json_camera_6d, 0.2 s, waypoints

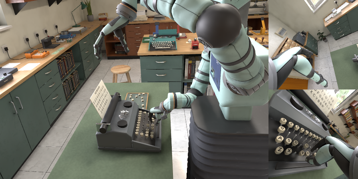R 105 174 1114, -1 86 52, -74 -35 57, 11, tips 13 23 104, 13 56 105, 5 37 60. L -69 -120 683, 7 89 46, 92 -24 32, 81, tips 13 10 103, 18 -89 104, 3 -90 105. Base. Camera 746, -7 -89 -46
{"right": {"position": [0.105, 0.174, 1.114], "rotation": [-0.671, 0.376, -0.639, -0.741, -0.354, 0.570], "gripper": 0.011, "thumb": [0.013, 0.023, 0.104], "index": [0.013, 0.056, 0.105], "middle": [0.005, 0.037, 0.060]}, "left": {"position": [-0.069, -0.120, 0.683], "rotation": [-0.392, -0.399, 0.829, 0.917, -0.238, 0.319], "gripper": 0.081, "thumb": [0.013, 0.010, 0.103], "index": [0.018, -0.089, 0.104], "middle": [0.003, -0.090, 0.105]}, "base": [0.000, 0.000, 0.000]}

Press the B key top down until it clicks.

{"right": {"position": [0.114, 0.174, 1.110], "rotation": [-0.671, 0.378, -0.638, -0.742, -0.325, 0.587], "gripper": 0.011, "thumb": [0.013, 0.022, 0.104], "index": [0.013, 0.055, 0.105], "middle": [0.005, 0.036, 0.063]}, "left": {"position": [-0.069, -0.120, 0.683], "rotation": [-0.381, -0.399, 0.834, 0.922, -0.235, 0.309], "gripper": 0.081, "thumb": [0.013, 0.010, 0.103], "index": [0.018, -0.089, 0.104], "middle": [0.003, -0.090, 0.105]}, "base": [0.000, 0.001, 0.001]}
